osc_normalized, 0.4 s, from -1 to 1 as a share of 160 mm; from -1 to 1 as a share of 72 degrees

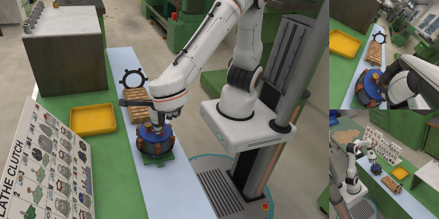R 461 118 973, -1 -8 -100, -31 -95 8, 7, tips 22 55 175, 32 75 175, 8 91 179, -14 60 80, -32 59 73. Base. Camera 642 705 1498, -26 -77 -59, -95 30 4

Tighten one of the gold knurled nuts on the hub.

[0.006, -0.007, 0.000, 0.001, 0.000, -0.371, 1.00, -0.008, 0.003, 0.002, 0.000, 0.000, 0.000, 0.000, -0.007, -0.002, 0.000, 0.000, 0.000, -0.001, 0.006, -0.012, 0.001, -0.002, 0.000]
